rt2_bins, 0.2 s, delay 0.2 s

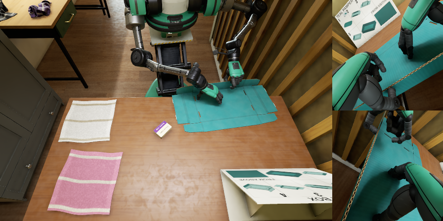R 525 121 15, 2 3 -100, 22 98 3, 96, tips 15 -9 122, 21 106 124, 4 105 126, -13 107 122, -28 104 102. L 476 252 46, 21 -2 -98, -98 5 -21, 26, tips 20 -19 106, 16 -75 108, 6 -44 74, -10 -40 66, -21 -39 60. Base. Camera 1051 -212 774, -54 9 -84, 17 99 0

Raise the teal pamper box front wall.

0 128 128 128 128 128 128 0 128 128 128 128 128 128 128 129 128 128 128 128 128 128 128 128 128 128 128 128 128 192 127 127 128 128 128 128 128 128 128 128 128 128 128 128 128 128 128 128
